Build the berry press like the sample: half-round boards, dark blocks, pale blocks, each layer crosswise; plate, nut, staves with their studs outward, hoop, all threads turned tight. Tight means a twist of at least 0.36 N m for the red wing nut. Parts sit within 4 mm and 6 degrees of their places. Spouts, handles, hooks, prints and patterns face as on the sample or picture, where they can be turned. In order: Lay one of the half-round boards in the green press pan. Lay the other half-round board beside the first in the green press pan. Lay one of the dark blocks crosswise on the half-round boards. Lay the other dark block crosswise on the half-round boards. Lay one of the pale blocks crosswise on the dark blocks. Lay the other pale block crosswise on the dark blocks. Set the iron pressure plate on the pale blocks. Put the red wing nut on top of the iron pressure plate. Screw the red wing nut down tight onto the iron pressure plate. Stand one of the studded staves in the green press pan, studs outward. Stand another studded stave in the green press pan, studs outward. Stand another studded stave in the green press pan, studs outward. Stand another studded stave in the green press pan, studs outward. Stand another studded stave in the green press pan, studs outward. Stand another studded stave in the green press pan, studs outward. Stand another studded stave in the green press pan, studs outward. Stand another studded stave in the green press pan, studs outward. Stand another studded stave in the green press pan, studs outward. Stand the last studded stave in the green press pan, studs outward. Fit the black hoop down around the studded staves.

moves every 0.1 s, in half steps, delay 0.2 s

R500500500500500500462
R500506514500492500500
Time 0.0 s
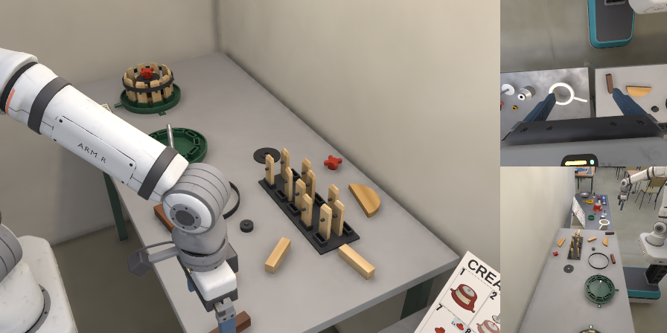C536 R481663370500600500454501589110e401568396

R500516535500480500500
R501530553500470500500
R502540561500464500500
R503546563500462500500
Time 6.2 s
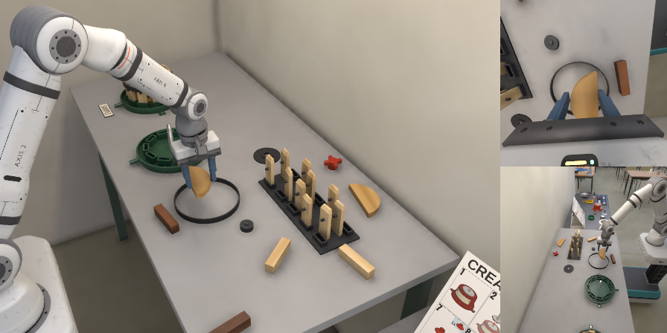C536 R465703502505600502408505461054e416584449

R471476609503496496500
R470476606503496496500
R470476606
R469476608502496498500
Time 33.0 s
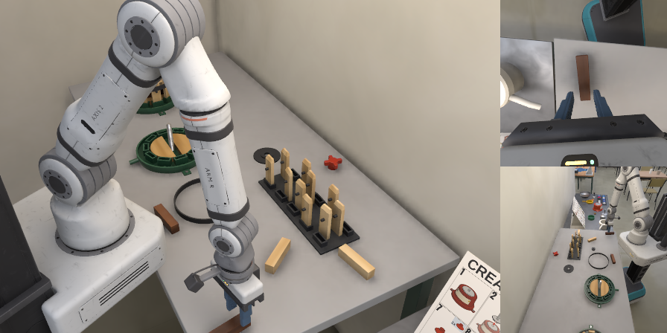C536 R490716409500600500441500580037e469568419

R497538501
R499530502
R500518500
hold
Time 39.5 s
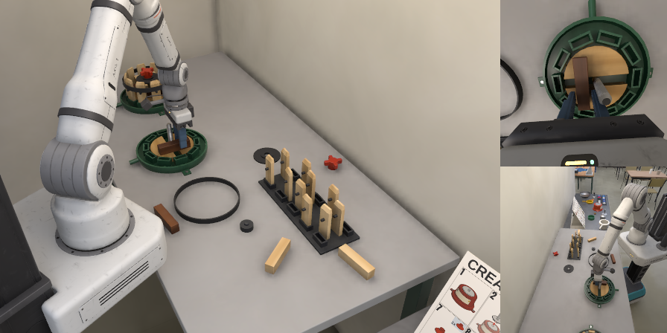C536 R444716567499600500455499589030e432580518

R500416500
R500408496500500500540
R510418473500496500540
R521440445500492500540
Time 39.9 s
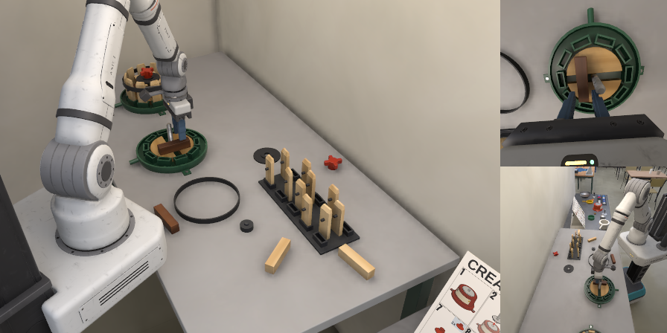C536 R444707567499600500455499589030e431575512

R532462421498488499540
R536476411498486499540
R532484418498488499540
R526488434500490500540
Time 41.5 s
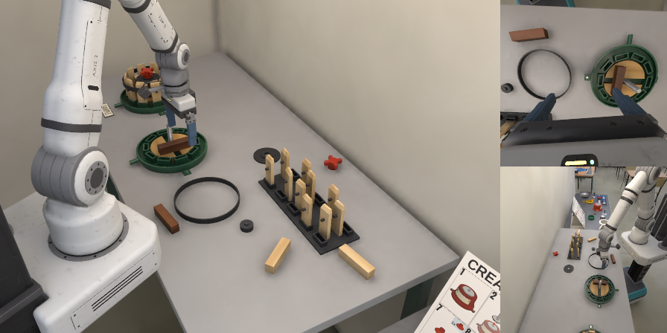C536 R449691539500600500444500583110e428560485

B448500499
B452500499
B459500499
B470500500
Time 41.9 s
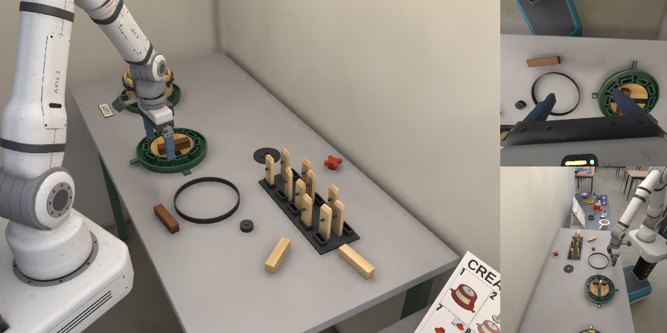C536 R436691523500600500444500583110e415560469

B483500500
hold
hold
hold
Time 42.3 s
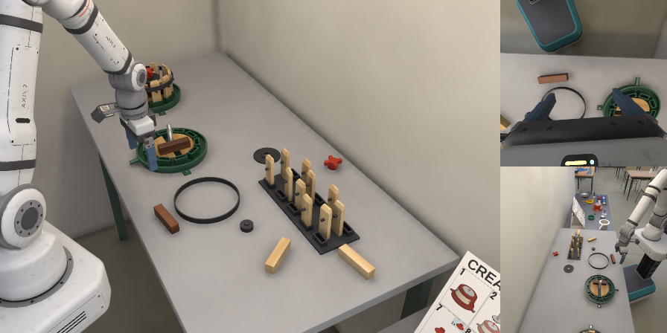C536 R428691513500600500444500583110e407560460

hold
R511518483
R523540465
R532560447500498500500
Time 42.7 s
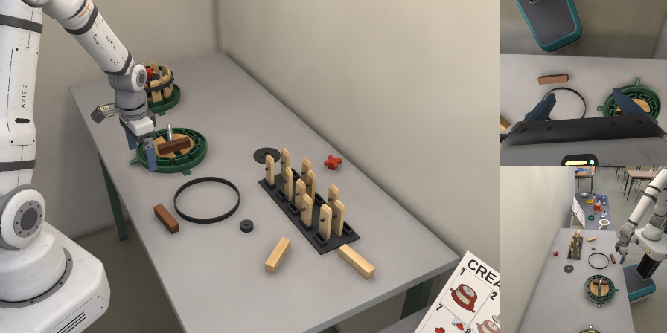C536 R428691512500600500444500583110e407560459

R537568438
R540572435500498500500
R540570435500498500500
R535562442
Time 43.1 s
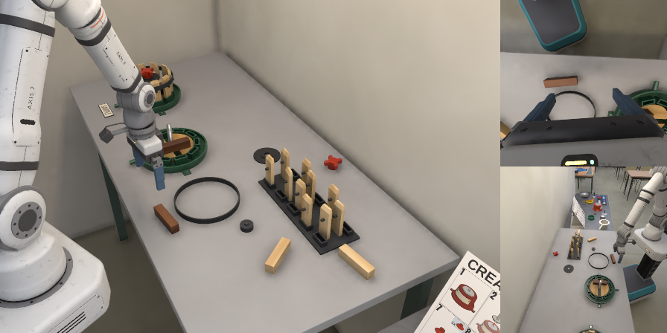C536 R434702503500600500443500582110e413563462

R528550454501498498500
R516528475
R507510490
hold
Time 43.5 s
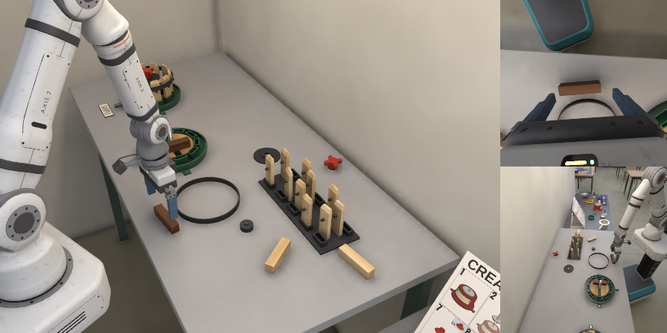C536 R441715492500600501442499582110e424569466

hold
R499516502
R498532503
R499538502498502499500
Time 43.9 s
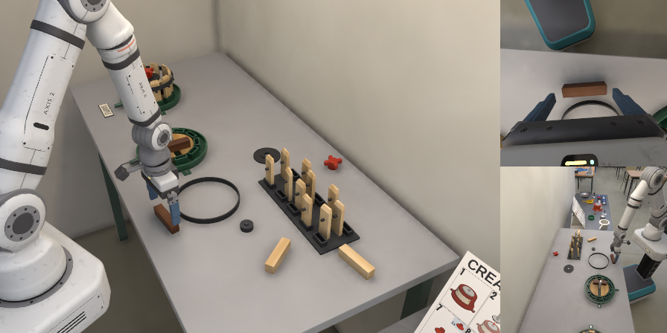C536 R442716491500600501442500582110e425570466

R500530500
R500518500500500500500
hold
hold
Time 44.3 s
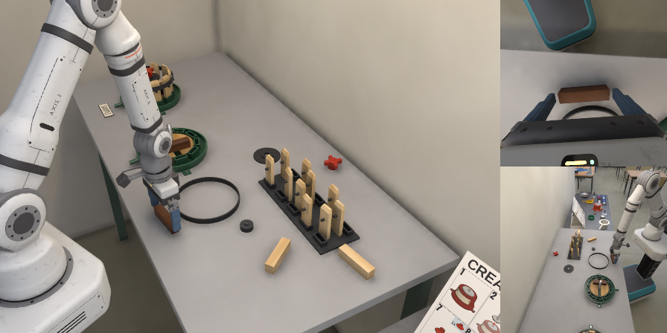C536 R442722491501600500443500582110e428574471

R500498500500500500478
hold
R500500500
hold
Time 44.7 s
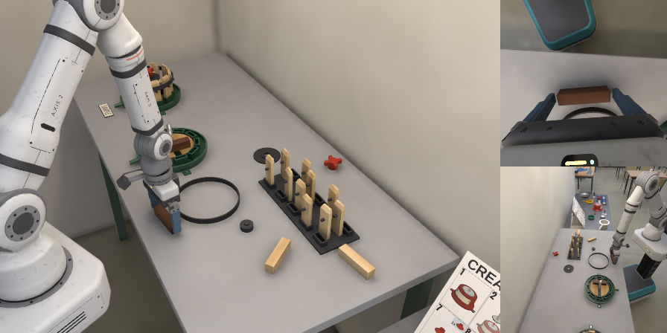C536 R442723491501600500443500582110e428575472

hold
hold
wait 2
R501476503500498500500
R499454513500492500500
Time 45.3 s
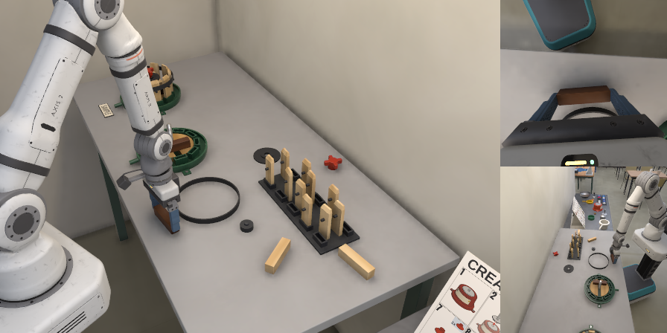C536 R442723491501600500443500582096e428575472

R495444544500480500500
R492452576500468500500
R491460599500460500500
R490464601500458500500
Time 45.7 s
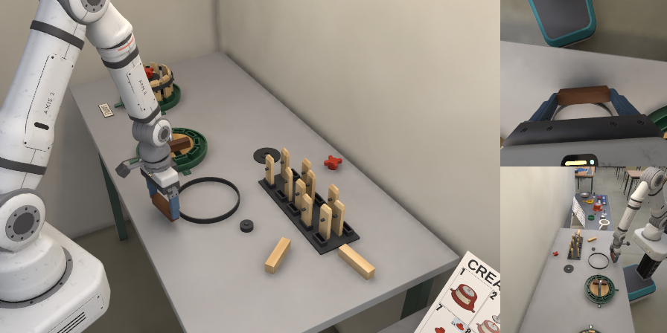C536 R441715497501600500435500576096e424571469

R488466599502460501500
R489466602502460501500
R489466602500460500500
R490466601500460500500
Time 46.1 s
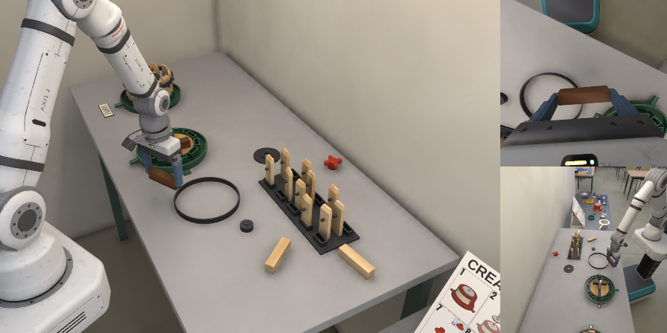C536 R439708517501600500416500555096e418571472

R490468601500460500500
R490466601502460501500
R490468601502460501500
R490466601502460501500
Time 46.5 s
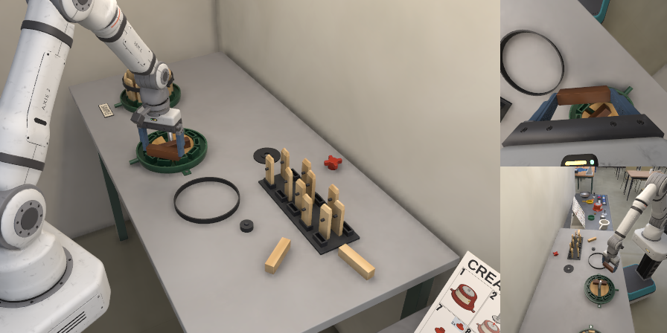C536 R437701538501600500404501529096e414574478

R490470601500458500500
R489472602500458500500
R489478602501460498500
R489490598503460499500
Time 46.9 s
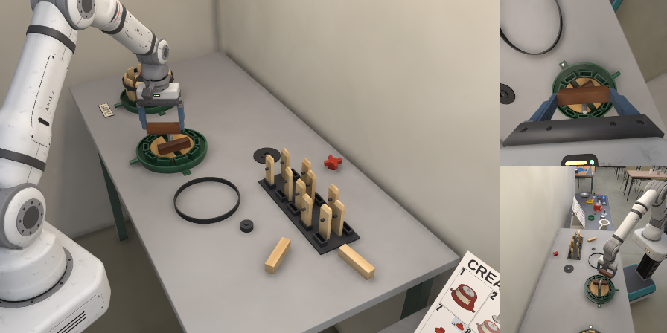C536 R435695556500600500400500504096e412581486

R492530571502460501500
R496570540502460501500
R499588513500464500500
R499578502501470498500
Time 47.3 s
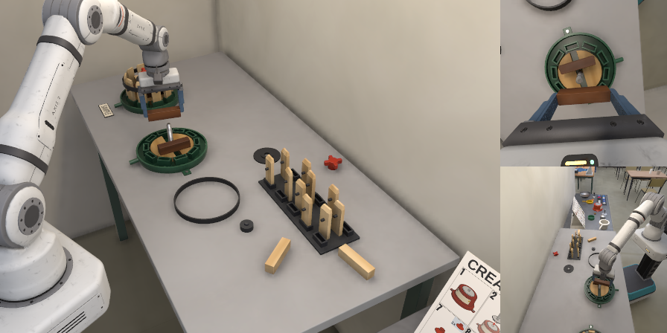C536 R433696575500600500404500471096e411592495

R501548498503482499500
R501518498
R501500498500500500500
hold
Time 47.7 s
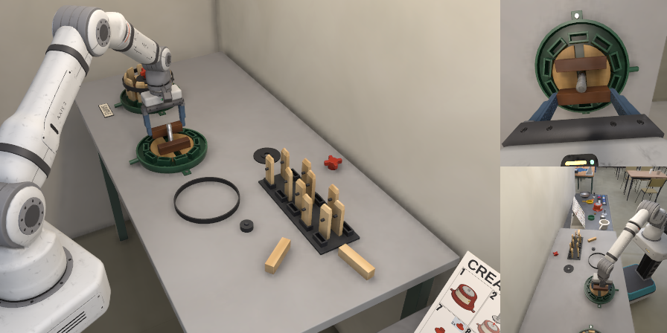C536 R433709577500600501411501455096e412601501

hold
R501510498
R504518498498500499500
R503524499
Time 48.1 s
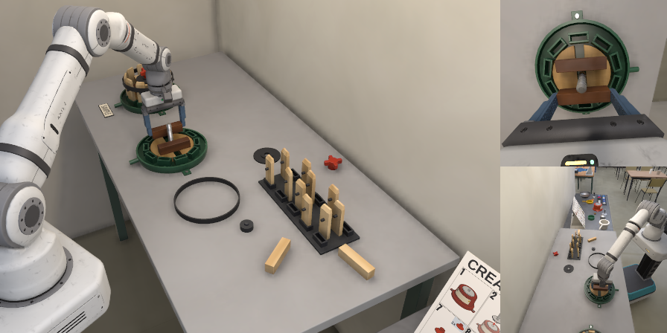C536 R433709576501600501411501455096e412601501

R500522500
R498518499
R500514500500500500510
R500508500500500500508
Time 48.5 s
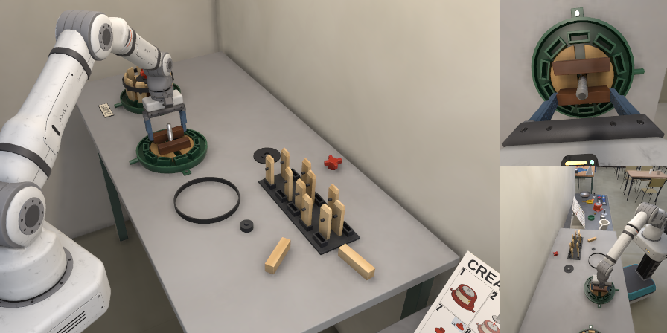C536 R433714576501600500411501455096e413604502

R500504500
hold
R500500500
hold
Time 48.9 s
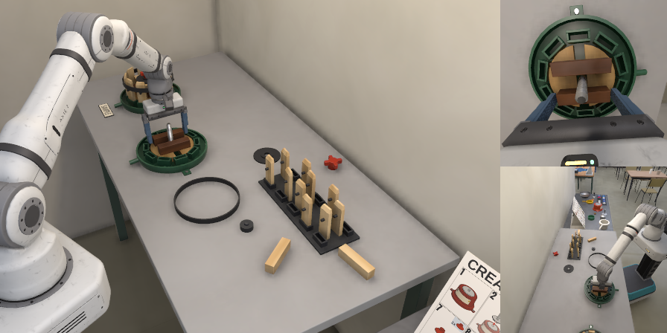C536 R433716576501600500411501455104e413605503

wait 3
R501466498
R502432497500502500460
R508402488500504500460
R517400473500506500460
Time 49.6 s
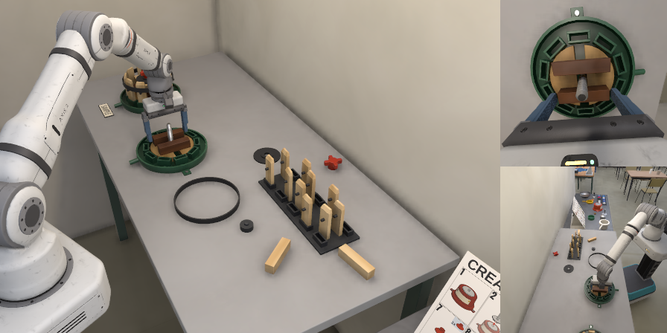C536 R433712576501600500411501455104e413604502

R537414450500512500500
R552438427500518500460
R564470413499520502460
R567496408499522502460
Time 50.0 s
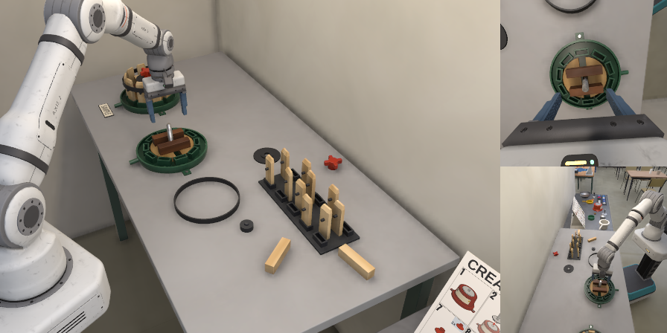C536 R438694569501600500408501461082e413591494

R568514406498522499500
R568520406498522499500
R565522406500522500500
R566524405500522500500
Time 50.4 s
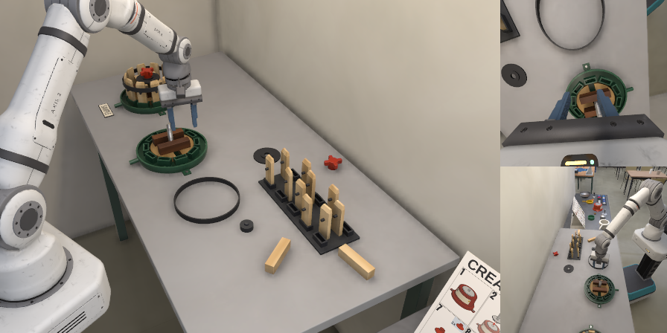C536 R450693553501600500404501474050e419581483

R568524406500522500500
R568524406500522500500
R567524408500524500500
R565522406498522499500
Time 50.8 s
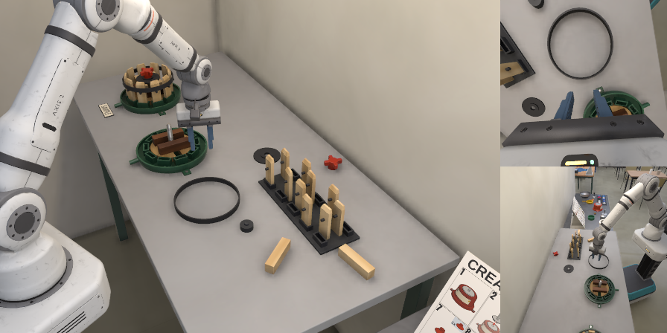C536 R466698531500600500400500491037e427577475

R565522406498522499500
R567524408500522500500
R568524406500522500500
R568524406498522499500
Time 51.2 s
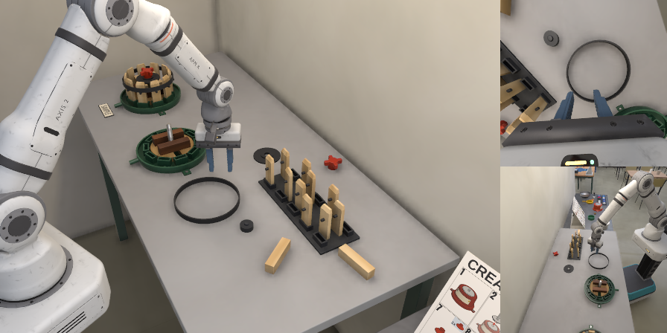C536 R477702514500600500400500505037e436576467

R567524408498522499500
R565524406500522500500
R566524405500522500500
R568524406500522500500
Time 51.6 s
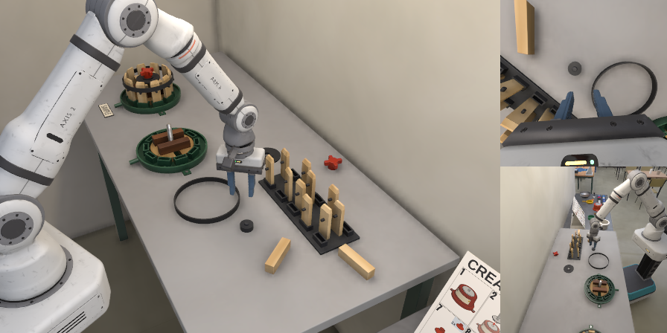C536 R493708493500600500402500522037e445577459

R567524408498522499500
R566522409498522499500
R559520417498520499500
R549516432501518498500
